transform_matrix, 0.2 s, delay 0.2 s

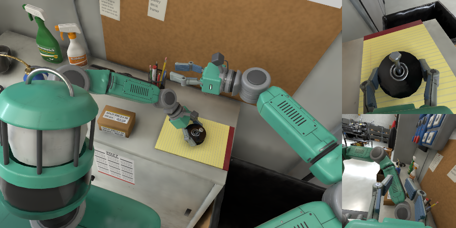R 478 -117 1378, 5 98 -17, 100 -5 -1, 31. L 534 -233 1023, -3 -72 -69, -100 4 0, 86. Base. Camera -45 -204 1863, 60 9 -79, 29 -95 11
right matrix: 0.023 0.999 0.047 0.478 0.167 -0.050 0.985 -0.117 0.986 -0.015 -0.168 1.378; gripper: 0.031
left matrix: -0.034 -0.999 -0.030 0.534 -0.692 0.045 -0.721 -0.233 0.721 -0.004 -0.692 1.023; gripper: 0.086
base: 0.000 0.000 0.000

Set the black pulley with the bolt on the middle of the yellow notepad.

right matrix: 0.023 0.999 0.047 0.478 0.167 -0.050 0.985 -0.117 0.986 -0.014 -0.168 1.378
left matrix: -0.034 -0.999 -0.030 0.533 -0.691 0.045 -0.721 -0.233 0.722 -0.004 -0.692 1.023; gripper: 0.104
